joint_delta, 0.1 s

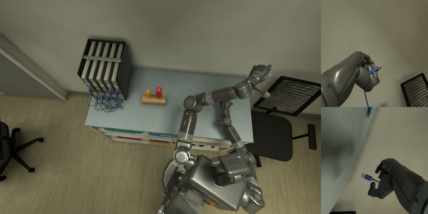R joints 59 -3 -61 79 -25 -48 -11, 665 118 105, 93 -28 -22, 32 94 14, 18, tips 17 24 106, 17 70 108, 6 44 74, -10 40 67, -21 39 60. L joints 107 20 -49 81 36 -66 62, 674 57 516, 66 -44 -61, -72 -16 -67, 1, tips 18 -34 106, 19 -56 108, 7 -45 63, -10 -43 56, -22 -42 51. Torso joints 195. Base. Camera -91 288 1354, 30 19 -93, 54 -84 1

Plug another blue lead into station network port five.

R514504491489513502505501t500500500i500500500m500500500r500500501l501500500 L499500500500500500500499t502488493i502511493m500500500r500500500l500500500 B500500500
